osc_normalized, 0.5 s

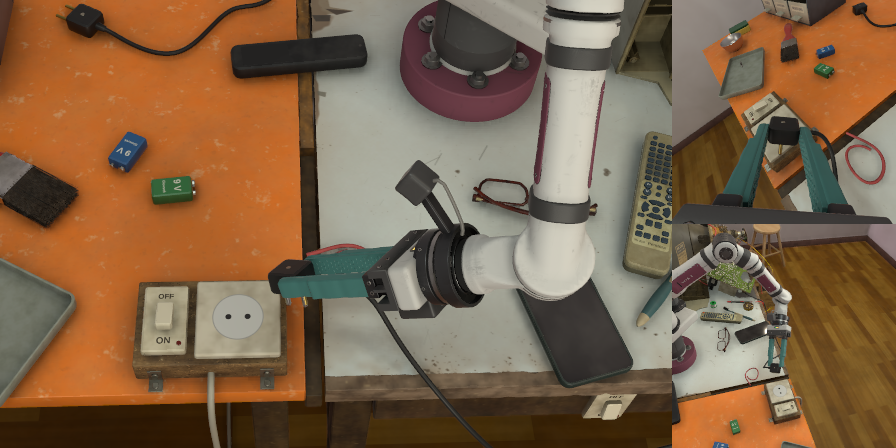R 413 76 116, 28 -77 -57, -92 -6 -38, 35. Camera 762 354 874, -45 -32 -83, -62 78 3

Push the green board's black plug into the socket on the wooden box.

[0.129, -0.144, -0.069, -0.438, 0.115, 0.358, 1.00]
